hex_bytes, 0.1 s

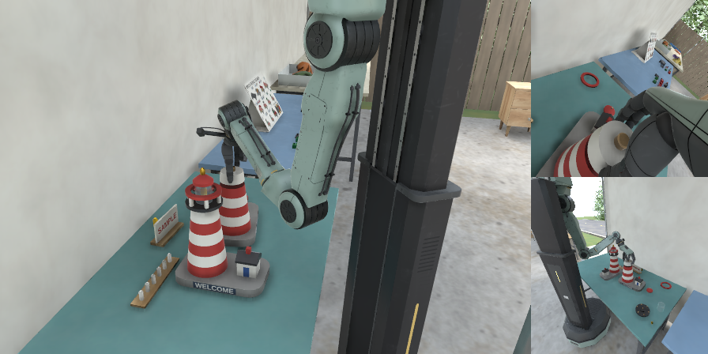R -103 568 1263, -1 100 -1, 4 1 100, 72, tips 20 9 149, 31 100 150, 8 101 150, -13 52 68. Base. Camera 810, 1 42 91, 100 -1 0

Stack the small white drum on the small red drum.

7FF7FC82E800800800817800800800800800800800800800800800800800800800
